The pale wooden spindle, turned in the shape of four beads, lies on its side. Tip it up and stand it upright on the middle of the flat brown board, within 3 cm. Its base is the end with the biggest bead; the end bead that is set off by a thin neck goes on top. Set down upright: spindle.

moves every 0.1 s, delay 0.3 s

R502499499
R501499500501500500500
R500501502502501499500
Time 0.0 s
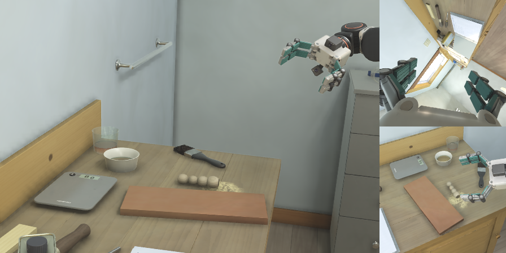C518 R573571593431525432571540443120e657471577

R496505505505502498500
R492510509511503496500
R487517515517504494500
R483522520523504493500
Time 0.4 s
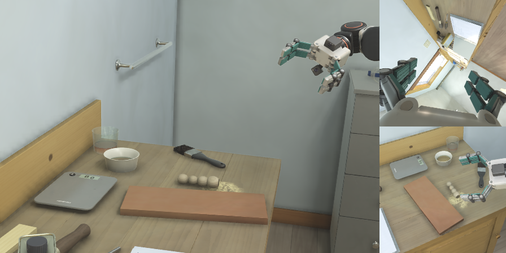C518 R572572594431528433571540443119e658471577

R479525525529501493500
R476526529533498493500
R473527533535495494500
R469528535537492495460
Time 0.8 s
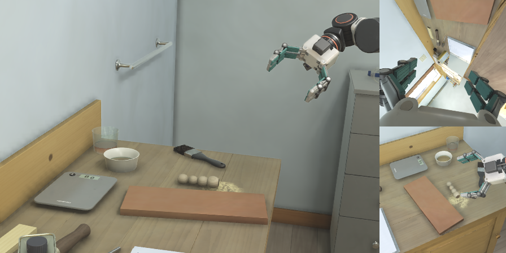C518 R565581602432551448573550453119e659470573

R465528535537488496460
R463527534536485496460
R461526531532483496460
R461525527528481495468
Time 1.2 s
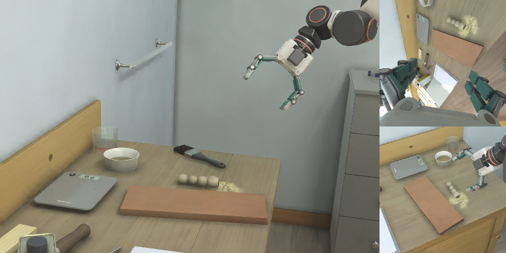C518 R553592614439575472579559485119e655471573

R463525524524481493500
R464525520520481492500
R465525517516481491500
R467526514512482489500
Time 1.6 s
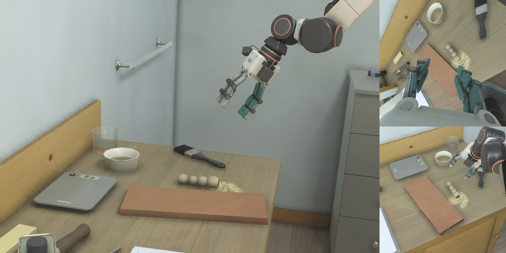C518 R533606630450586498579547540061e639476581

R470527511509482488500
R472527508507482487500
R476526505504483486500
R479526503502485485500
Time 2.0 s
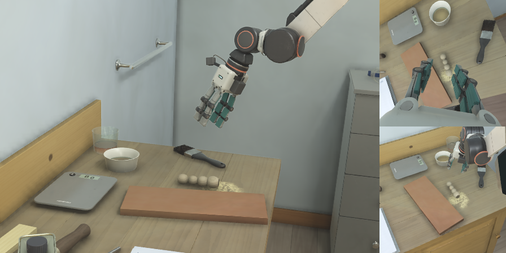C518 R517619637463593505568523570057e620486589

R483525502501486485500
R486524500499486485500
R489523499497487485500
R491522498496489485500
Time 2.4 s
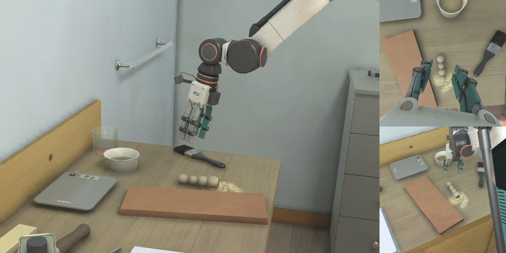C518 R506631639483599504551505586057e603500594

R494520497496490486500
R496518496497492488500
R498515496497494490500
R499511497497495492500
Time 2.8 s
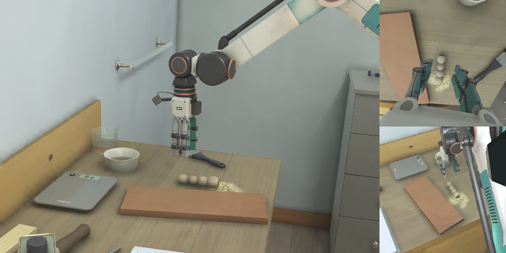C518 R501642639507600498534499594057e590517597

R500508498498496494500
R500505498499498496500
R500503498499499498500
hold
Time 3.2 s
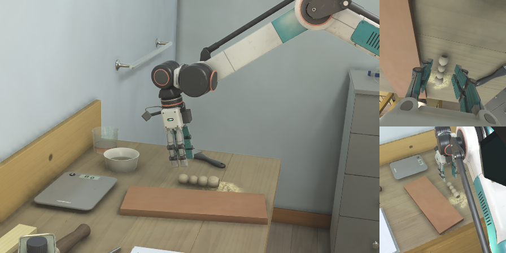C518 R500649638522597495524499597057e582531599

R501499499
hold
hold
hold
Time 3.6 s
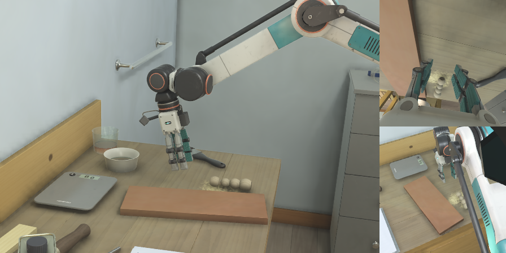C518 R499651637525597494523500597057e580535599

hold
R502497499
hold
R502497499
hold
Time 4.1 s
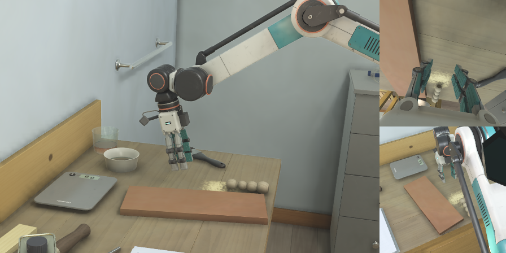C518 R499651637525597494523500597057e580535599

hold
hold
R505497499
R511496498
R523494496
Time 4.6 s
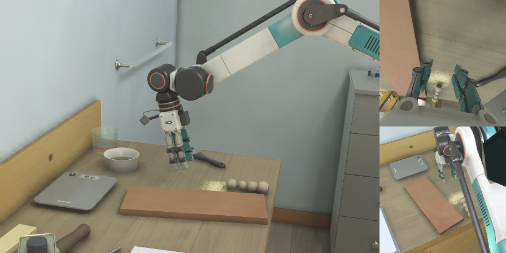C518 R500651637525597494523500597057e581535599

R533492494500501499500
R540491493499501497500
R543491493499500496500
R544493493499499496500
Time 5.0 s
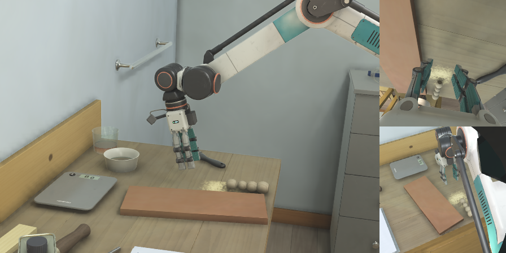C518 R507649636525597494523500597057e583530598

R543498492499499495500
R537510493499500496500
R530521494499501497500
R521525496
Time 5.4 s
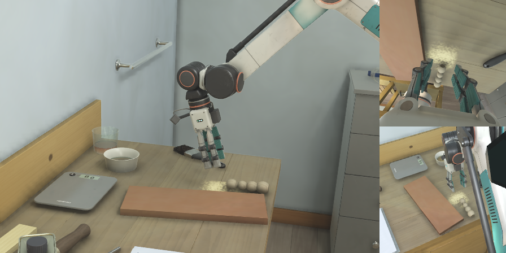C518 R526647633530595493523500597057e590518598

R514524497
R509519497
R506513498
R504506499
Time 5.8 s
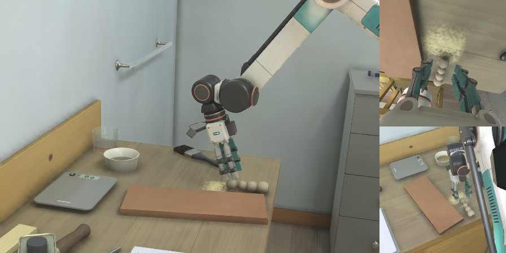C518 R537656631533594492523500597057e590518599

R503502499
R501500499
hold
hold
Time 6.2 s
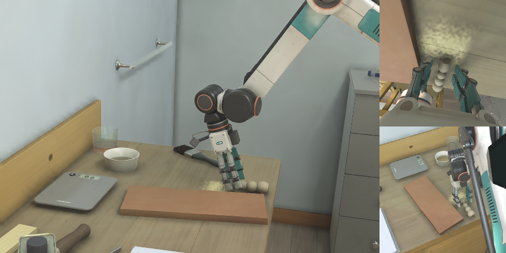C518 R539662631533594492523500597057e589522601

hold
R502500499
R502501499500501500460
R502500499500501500460
R502499499500500500460
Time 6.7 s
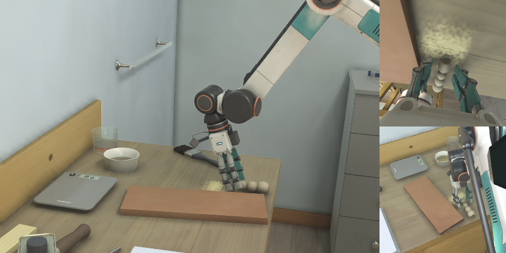C518 R539662631533594492523500597057e588522601

R501499499500500500460
R501498499500500500471
hold
hold
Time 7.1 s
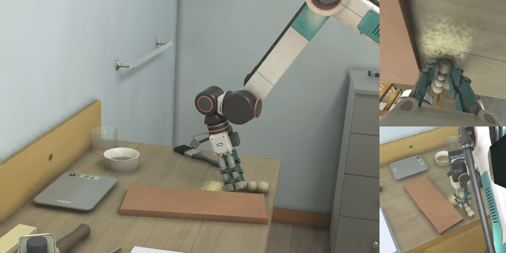C518 R540663630533594492524500597029e588522601

R501498500
R501496500
R500490499500499501500
R499484497498498502500
R495477492493494506500
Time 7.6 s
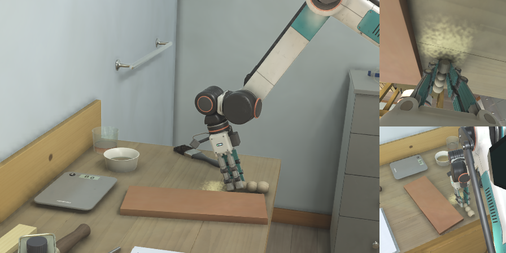C518 R539663630533594492524500597028e588522601

R491473489487490510500
R489474486484488514500
R487476484482487518500
R486477484482487520500
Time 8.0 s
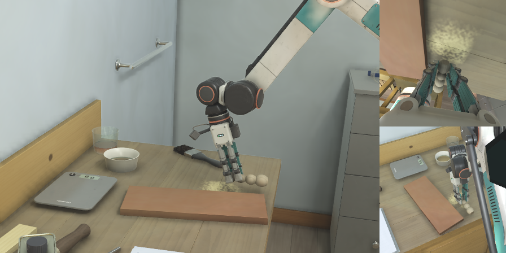C518 R537655628528595487517509598028e591517600

R486478484484487521500
R486479484485487522500
R487479484486488523500
R486481485487489525500
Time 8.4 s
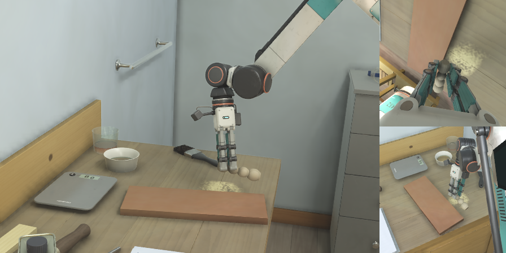C518 R531645622508593465491535593028e598510601

R486482485488489526500
R487484485490490526500
R487487485491491527500
R487489485492491528500
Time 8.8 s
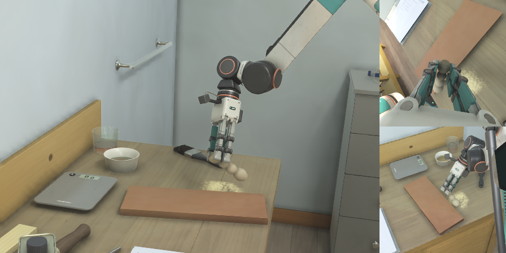C518 R526638616487585448464545582028e603506604

R487491485492492528500
R487496485493494528500
R487499486494495527500
R489502487496495524500
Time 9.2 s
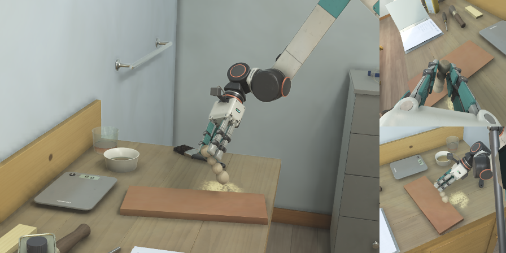C518 R519632608463564432433532567028e603508607

R491505489497497521500
R495507492498498515500
R498507495499499510500
R499504497499499505500
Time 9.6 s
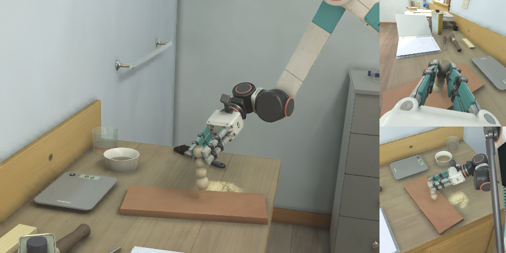C518 R513632603448540425420509560028e599517612

R500502498
R501500499500500500500
hold
hold
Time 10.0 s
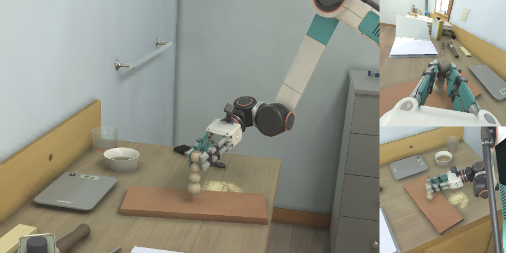C518 R511635601445531423419500558028e595525614

R501501500500500499500
R502504500
R502506500499501499500
R502507500
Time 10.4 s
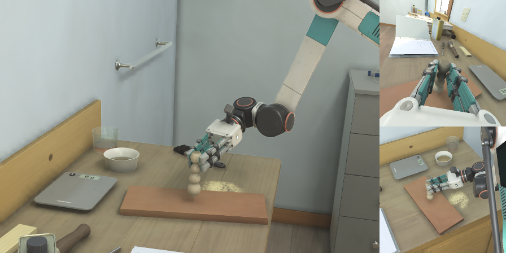C518 R511636601445532423419500558028e595525614

R501507500
R501506499
R502503499
R502501499
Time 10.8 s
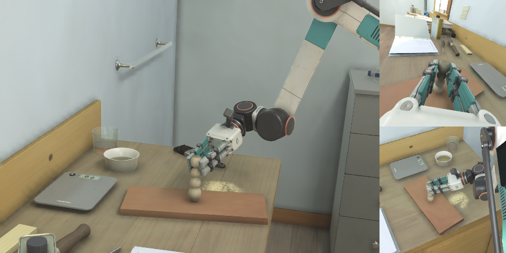C518 R511639601444532423419502559028e594528615

hold
hold
R501501499501499499531
hold
R501502499501500499500
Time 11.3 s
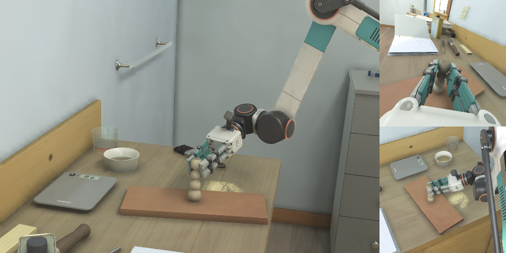C518 R512640601444531423420501559028e593530616

hold
hold
hold
R503497501500500500525
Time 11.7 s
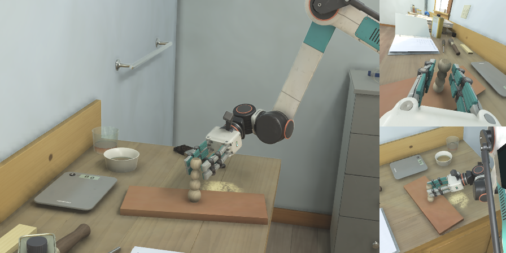C518 R511641601445532423419502559055e593530616

R504496503
R509492510
R515486518501500499500
R519478523504500497500
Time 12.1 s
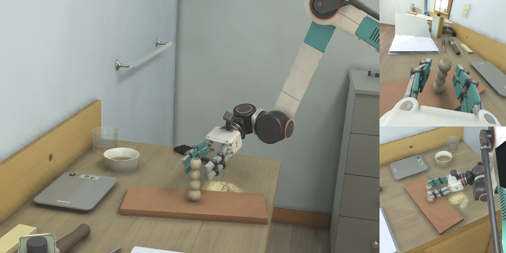C518 R512641601445532423419502559070e593530616

R519471524506500496500
R516469519507500495500
R511471513506500496500
R507478507504500497500
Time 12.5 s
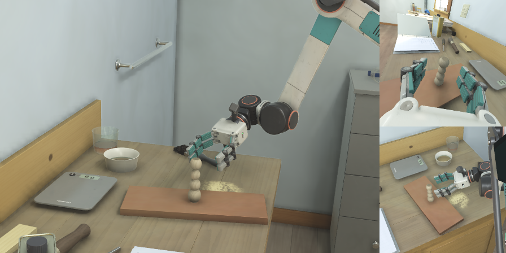C518 R517635609445535424419502559084e599523618

R504486503
R502493501501500500500
hold
R501498499
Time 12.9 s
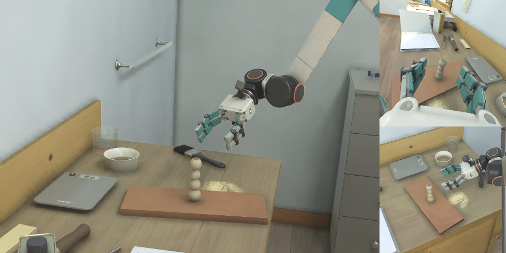C518 R522624616448545428419502559084e608510615

hold
hold
hold
hold
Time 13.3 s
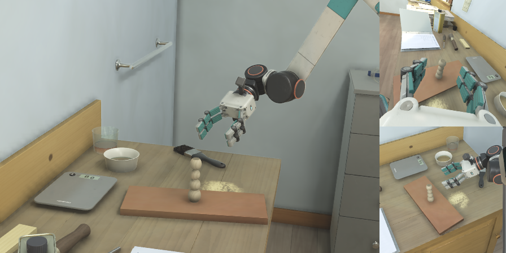C518 R522622616448546428419502559084e609508614

hold
hold
hold
hold
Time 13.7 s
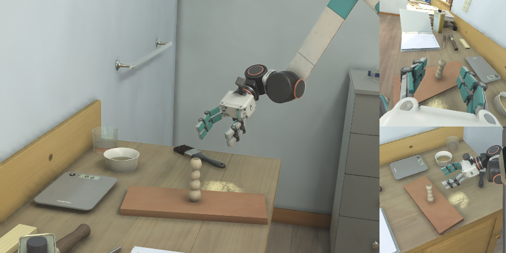C518 R522622616448546428419502559084e609508614

hold
hold
hold
hold
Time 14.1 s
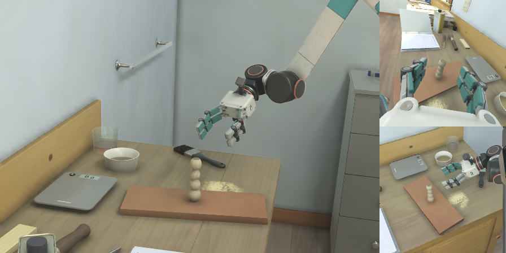C518 R522622616448546428419502559084e609508614

done
